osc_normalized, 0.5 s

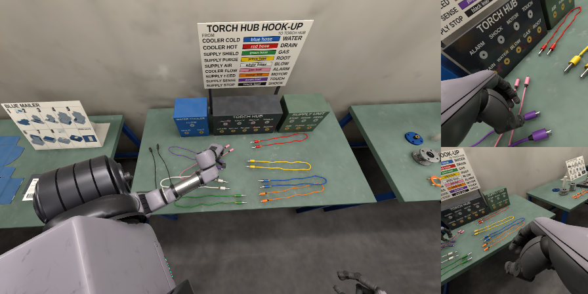R 422 -243 278, -29 63 -72, 95 27 -14, 22, tips 15 28 124, 22 66 125, 5 66 125, -11 40 66, -27 38 60. L 386 374 50, 6 -4 -100, -76 -65 -2, 23, tips 15 -28 125, 22 -65 125, 5 -66 125, -11 -40 66, -27 -38 59. Base. Head 58 62. Camera 194 55 876, 25 40 -88, 85 -53 0

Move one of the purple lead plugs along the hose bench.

[0.000, 0.000, 0.000, 0.000, 0.000, 0.000, 0.54, 0.000, 0.000, 0.000, 0.000, 0.000, 0.000, 0.000, 0.000, 0.000, 0.000, 0.000, 0.000, 0.000, 0.000, 0.000, 0.020, -0.043, -0.047, -0.001, 0.000, -0.069, 0.52, 0.000, 0.000, 0.000, 0.000, 0.000, 0.000, 0.000, 0.000, 0.000, 0.000, 0.000, 0.000, 0.000, 0.000, 0.000, 0.000, 0.000, 0.000, 0.000, 0.000]
